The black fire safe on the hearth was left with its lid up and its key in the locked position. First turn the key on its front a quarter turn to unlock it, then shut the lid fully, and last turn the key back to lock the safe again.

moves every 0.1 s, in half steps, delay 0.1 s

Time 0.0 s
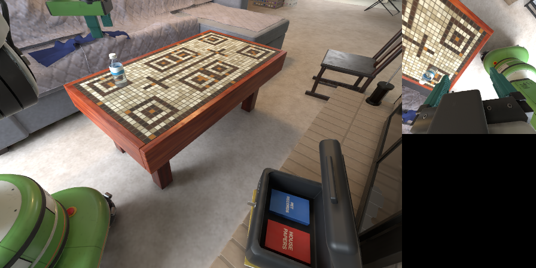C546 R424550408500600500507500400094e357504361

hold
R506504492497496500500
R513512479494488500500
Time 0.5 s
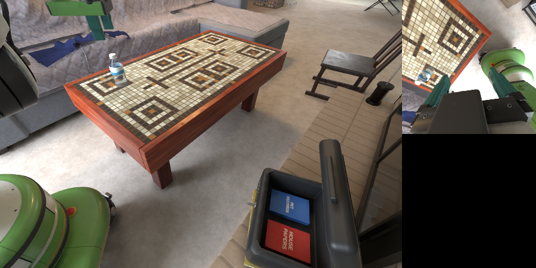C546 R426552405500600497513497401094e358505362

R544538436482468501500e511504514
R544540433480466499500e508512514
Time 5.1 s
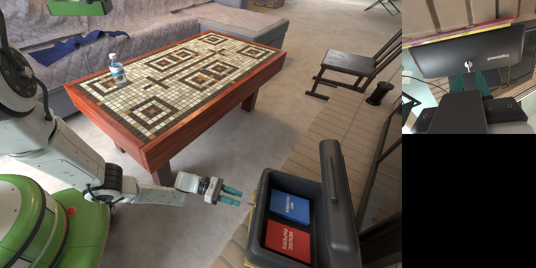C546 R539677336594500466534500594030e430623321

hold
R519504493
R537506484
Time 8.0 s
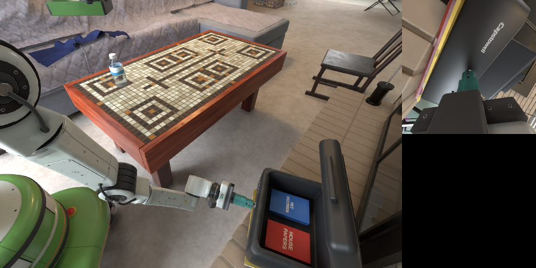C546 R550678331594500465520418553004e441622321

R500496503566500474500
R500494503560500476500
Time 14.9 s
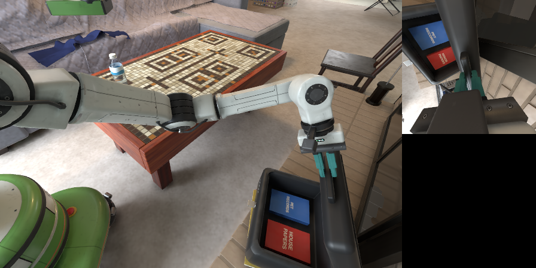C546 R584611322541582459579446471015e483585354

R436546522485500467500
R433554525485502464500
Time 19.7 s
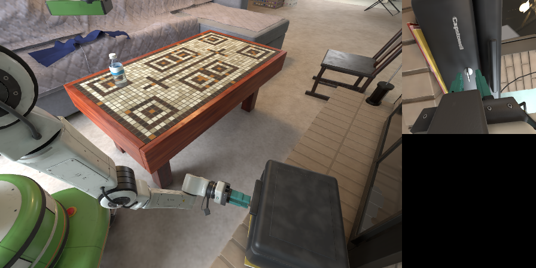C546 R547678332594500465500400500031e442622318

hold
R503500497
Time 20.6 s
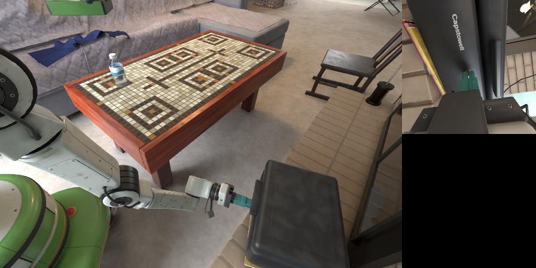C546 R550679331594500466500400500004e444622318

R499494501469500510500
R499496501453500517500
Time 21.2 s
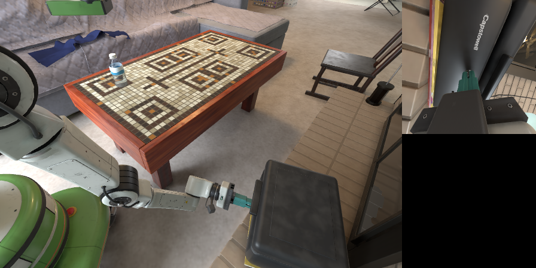C546 R550679331594500466518415549004e443622318

R499496501427500525500
R500496500427500525500
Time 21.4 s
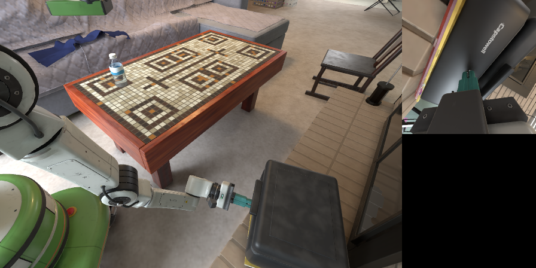C546 R550678331594501466527438573004e443622319

R500496500430500525500
R500496500434500524500
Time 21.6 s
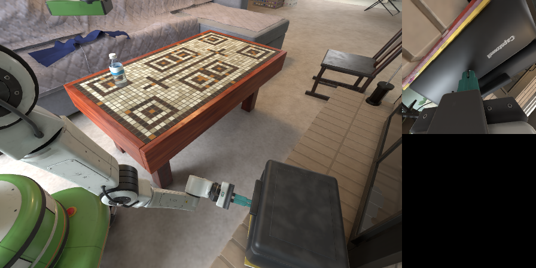C546 R550678331594501465531455584004e443622319

R500496500440500521500
R500496500451500516500
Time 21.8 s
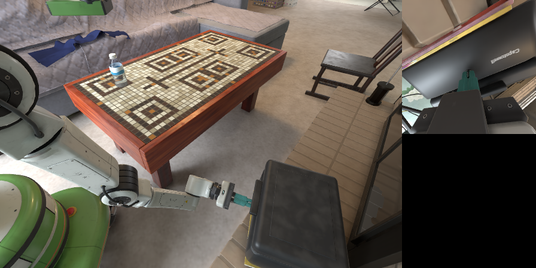C546 R550678331594501465534479592004e443622319

R500496500466500510500
R499496499481500504500
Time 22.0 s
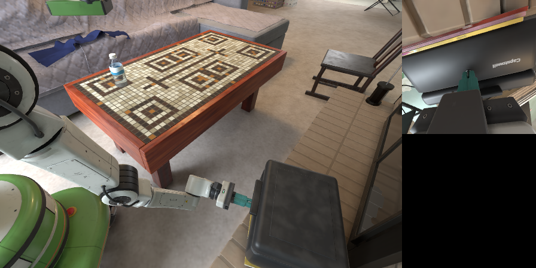C546 R550678331594501465535498594004e443622319

R499496499493500501500
hold
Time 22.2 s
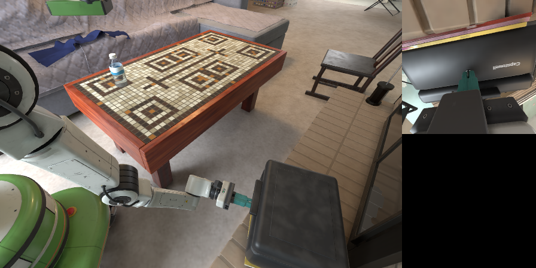C546 R550678331594501465535500594004e443622319

hold
R499496499499500499514
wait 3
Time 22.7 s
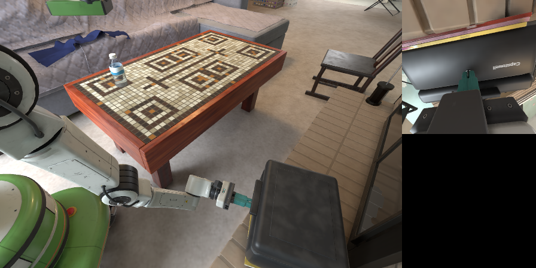C546 R550678331594500465535500594005e443622319

hold
R499502501
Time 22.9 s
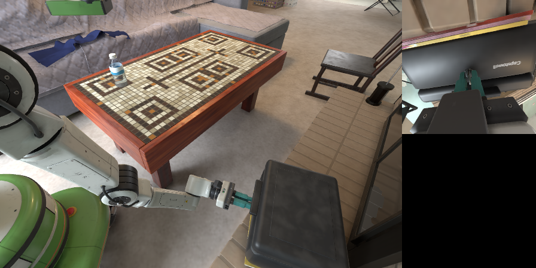C546 R550678331594500465535500594018e443622319

R497502503500500500540
R484500507500500500540
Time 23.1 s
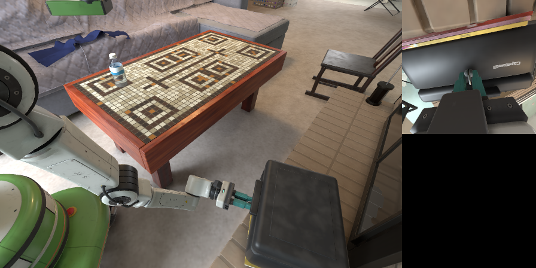C546 R550678331594500465535501594022e443622319

R464498512500500500540
R441484520500500500540
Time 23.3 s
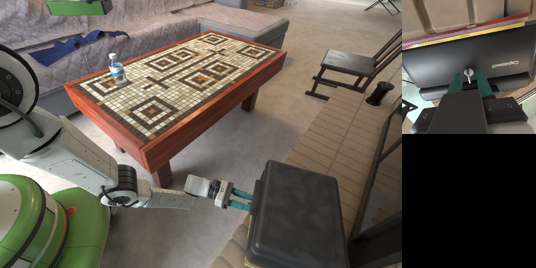C546 R546678333594500465535500594044e440623318

R427468528501500499540
R431442526501500499540
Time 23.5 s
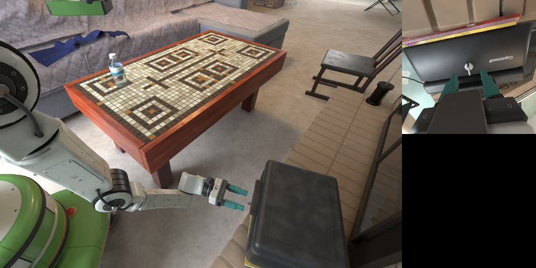C546 R539675335594500466534500594062e434624313

R443420521
R459422514
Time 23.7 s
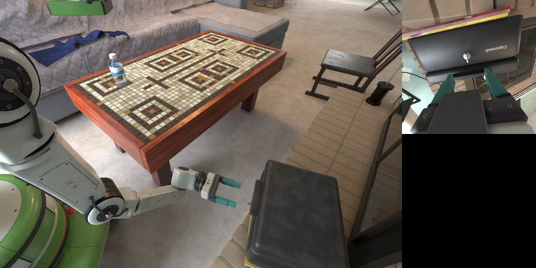C546 R534669337594500466534500594076e432625309

R470438509
R484462504
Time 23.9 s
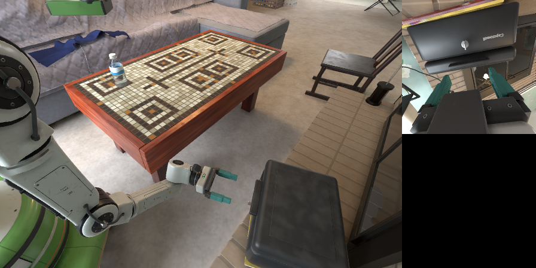C546 R530662339594500466534500594093e430625301

R494484503500500500500
hold
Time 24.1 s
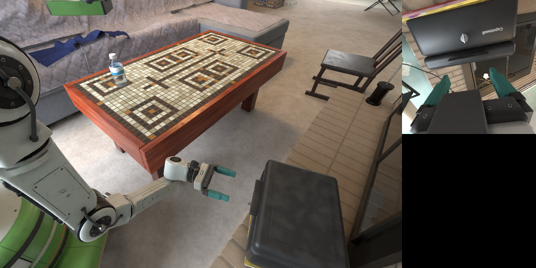C546 R528658339594500466534500594093e429625298

hold
hold
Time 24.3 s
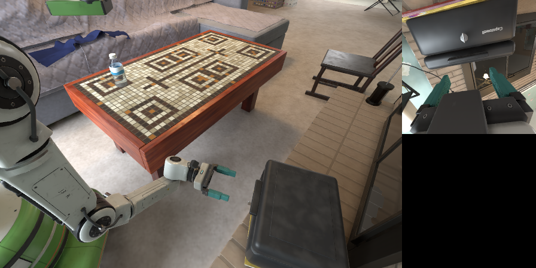C546 R529658339594500466534500594093e429625298

hold
hold
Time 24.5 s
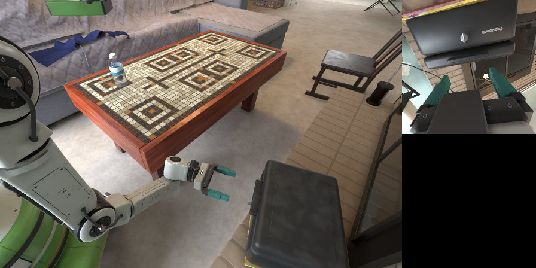C546 R529658339594500466534500594093e429625298

hold
hold
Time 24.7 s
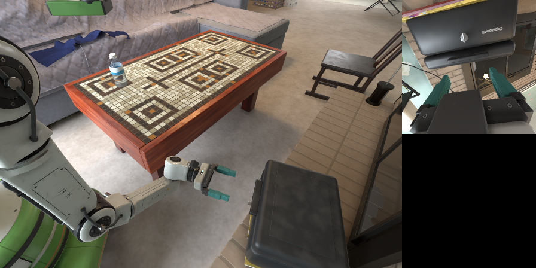C546 R529658339594500466534500594093e429625298

hold
hold
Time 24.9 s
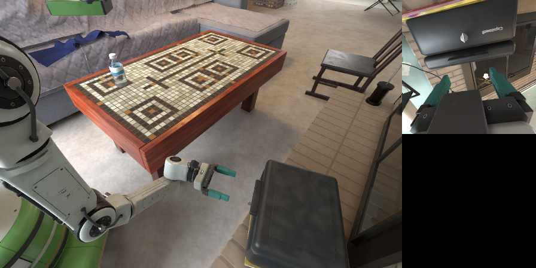C546 R529658339594500466534500594093e429625298

done
